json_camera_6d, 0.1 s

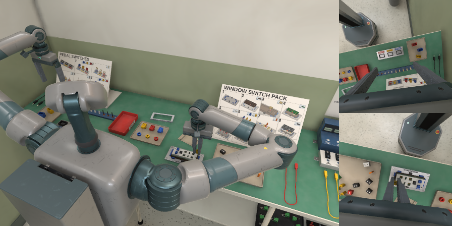R 133 185 1191, 4 77 64, -95 -17 26, 11. L -607 -162 1295, 3 77 64, -91 -25 34, 128. Base. Camera 992, -3 -77 -64
{"right": {"position": [0.133, 0.185, 1.191], "rotation": [-0.305, 0.619, -0.724, -0.952, -0.168, 0.257], "gripper": 0.011}, "left": {"position": [-0.607, -0.162, 1.295], "rotation": [-0.422, 0.589, -0.689, -0.906, -0.252, 0.339], "gripper": 0.128}, "base": [0.000, 0.000, 0.000]}

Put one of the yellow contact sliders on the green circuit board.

{"right": {"position": [0.080, 0.184, 1.201], "rotation": [-0.355, 0.604, -0.714, -0.935, -0.208, 0.288], "gripper": 0.006}, "left": {"position": [-0.607, -0.162, 1.296], "rotation": [-0.422, 0.590, -0.688, -0.906, -0.252, 0.339], "gripper": 0.128}, "base": [0.000, 0.000, 0.000]}
